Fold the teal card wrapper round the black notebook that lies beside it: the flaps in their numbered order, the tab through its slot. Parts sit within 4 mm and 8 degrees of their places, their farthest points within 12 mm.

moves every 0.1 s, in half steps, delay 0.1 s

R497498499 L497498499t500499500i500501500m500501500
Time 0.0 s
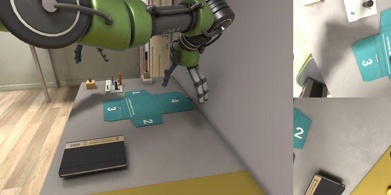C528 R525565383505600507569502428126t500425646i512574647m488574647e463502317 L430565471510599506598492480126t500575645i512426647m488426647e363507397

R497508491500494494500 L499500498507508502500t500491500i500509500m500509500
R495522479499484484500 L500502500516520503500t500488500i500512500m500512500
R493534468499476477500 L502504499525530504500t500489500i500511500m500511500
R492538463499472473500 L504502499527536505500t500489500i500511500m500511500
R490538463499470471500 L506500498529536505500t500489500i500511500m500511500
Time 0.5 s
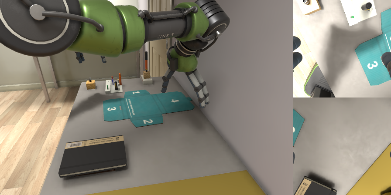C528 R525569379513599508575495435126t500425646i512574647m488574647e460504315 L431566471509598515595496468106t500562646i512439647m488439647e363507396

R487536462497470472500 L508500499529538505500t500489500i500511500m500511500
R486532465495468474500 L508500499527538505500t500489500i500511500m500511500
R484530465496468476500 L509500497527538505500t500489500i500511500m500511500
R484528465496466476500 L511498496527538505500t500489500i500511500m500511500
R481526464496466476500 L513496494527538505500t500489500i500511500m500511500
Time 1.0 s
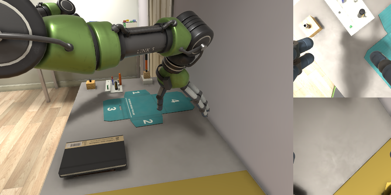C528 R523577372530595511586478454126t500425646i512574647m488574647e451509309 L433566472512594532582509443072t500545646i512456647m488456647e363508393

R480522465494466477500 L513494494527540505500t500489500i500512500m500512500
R478520465494466477500 L514494491525540506500t500488500i500512500m500512500
R478518465493466479500 L516494490525540504500t500488500i500512500m500512500
R476518466493466479500 L517494488525540504500t500487500i500513500m500513500
R476516466494466481500 L516496486525540504500t500487500i500513500m500513500
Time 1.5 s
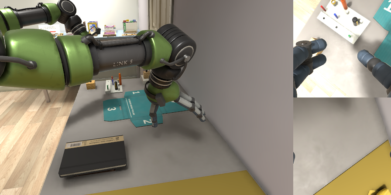C528 R519582365542589516590461478126t500425646i512574647m488574647e442512303 L437565470520587545561525425038t500528646i512473647m488473647e362509390

R471516465492464482500 L518494485525540504500t500493500i500506500m500506500
R471514465492464482500 L518492483523540505500t500491497i500507498m500507498
R469512466490464484500 L519492481523542505500t500495499i500505499m500505499
R467512467490464484500 L518494479523542505500t500493497i500506498m500506498
R467510467491462486500 L519494476522542503500t500487494i500511496m500511496
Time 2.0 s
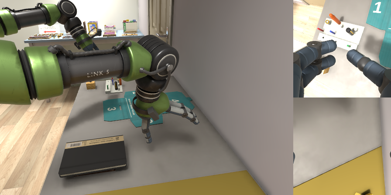C528 R513585358548584523586449505126t500425646i512574647m488574647e433514296 L441564467533579552535541416012t500514644i512485646m488485646e361510387

R465508465491462486500 L519494475520542504500t500499500i500501500m500501500
R463506466489462487500 L520494472520542504500t500496499i500504499m500504499
R461506465489464487500 L519494470520542504500t500507504i500495503m500495503
R461506465488464489500 L517494469520542504500t500500501i500501500m500501500
R461506465488462489500 L516494467518542504500t500506503i500497502m500497502
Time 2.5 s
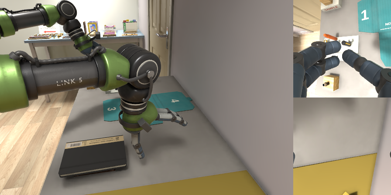C528 R505587351549581531575442532126t500425646i512574647m488574647e424514290 L446563462547571552507555417004t500510644i512489645m488489645e360511384

R461504465488462489500 L517494464518544504500
R458504464488462489500 L517496463518544504500
R458502464487462492500 L514498461518544504500
R457502462485462494500 L514498459518544504500
R457500462485462494500 L511498458516544505500
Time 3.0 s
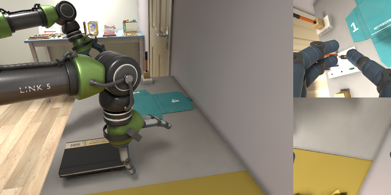C528 R497588344545581537558442557126t500425646i512574647m488574647e415513283 L450562454561566543479566428010t500515646i512487647m488487647e359512381

R455502460485464494500 L510498456516544505500
R454500459485464494500 L510500454516544505500
R454498459484464495500 L507500453516544505500
R455498456484462495500 L505500452515544506500
R455496456484462497500 L502500451513544506500
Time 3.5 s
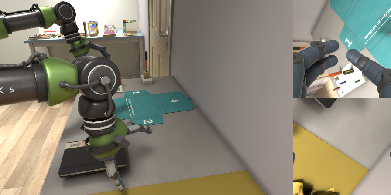C528 R487588335537584539537448577126t500425646i512574647m488574647e407511277 L452562444571564530456573448010t500515646i512487647m488487647e358512378

R455496454482462498500 L502502449513546506500
R455494454483464499500 L498502450513546506500
R454494452481464500500 L496504451512546504500
R454494452481464500500 L493504449512546504500
R456492452481464500500 L491504448512546504500
